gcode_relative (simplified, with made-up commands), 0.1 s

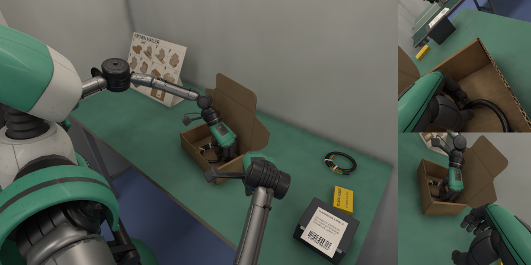R 476 -254 152, 12 12 -99, 66 73 17, 44, tips 15 17 124, 21 76 125, 4 77 126, -13 77 121, -27 78 109. L 562 -38 20, -1 0 -100, -11 99 0, 5, tips 16 -34 125, 18 -55 125, 5 -52 125, -13 -48 122, -27 -50 109. Base. Camera 150 -533 668, 42 65 -63, 82 -57 -5

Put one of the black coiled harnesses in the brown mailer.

T1 G91 G1 X0.0 Y0.0 Z0.0 A0.0 B0.0 C0.0 S44.1
T2 G91 G1 X0.1 Y-0.3 Z-0.5 A0.0 B0.0 C0.0 S0.0
T2 M100 (thumb) 1.0 11.1 4.0
T2 M100 (index) -0.4 -7.4 3.0
T2 M100 (middle) 0.0 -3.5 1.5
T2 M100 (ring) -0.5 -2.0 1.0
